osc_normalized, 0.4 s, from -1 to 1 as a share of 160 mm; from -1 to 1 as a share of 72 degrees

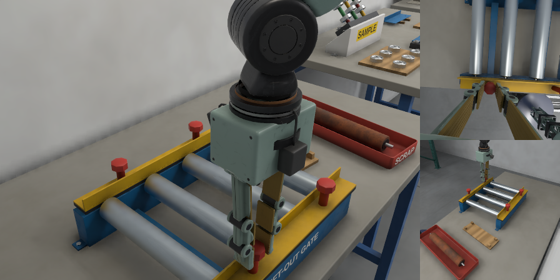R 489 624 149, 0 0 -100, -7 -100 0, 33. Base. Camera 224 1004 611, 59 -62 -51, -73 -69 -1

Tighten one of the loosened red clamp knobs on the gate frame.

[0.000, 0.000, -0.002, 0.000, -0.001, -0.488, 1.00, 0.000, 0.000, 0.000]
